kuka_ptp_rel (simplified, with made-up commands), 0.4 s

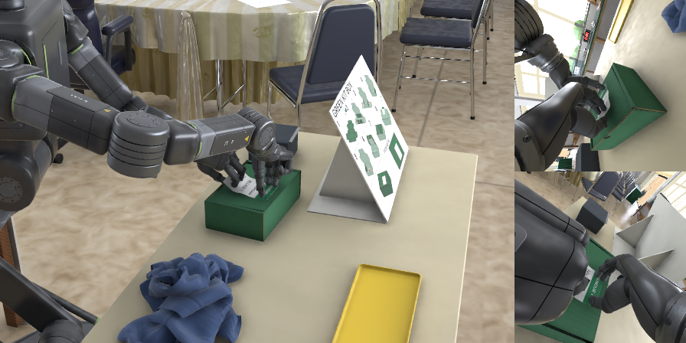R joints 79 31 -94 80 94 -41 -21, 538 -55 89, 1 3 -100, 43 90 3, 38, tips 16 20 125, 24 74 125, 6 73 125, -10 40 66, -22 39 60. L joints 36 1 -66 102 -22 -95 27, 451 -39 96, 38 41 -83, -88 43 -19, 9, tips 16 -37 122, 23 -60 124, 6 -61 124, -10 -40 63, -21 -39 57. Torso joints 313. Base. Camera 477 -1504 869, 2 89 -46, 100 -3 0

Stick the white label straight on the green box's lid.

R: PTP_REL {A1 -0.04, A2 -0.04, A3 0.03, A4 -0.11, A5 0.08, A6 -0.02, A7 -0.11}
R: GRIP(37.4)
L: PTP_REL {A1 -0.24, A2 -0.01, A3 1.33, A4 1.49, A5 2.80, A6 -2.43, A7 -2.34}
L: GRIP(13.1)
L: SET_thumb({thumb_x -0.2, thumb_y 3.9, thumb_z 1.9})
L: SET_index({index_x 0.5, index_y -0.7, index_z 1.2})
L: SET_ring({ring_x 0.1, ring_y -0.4, ring_z -2.1})
L: SET_little({little_x -0.4, little_y -1.6, little_z -1.7})
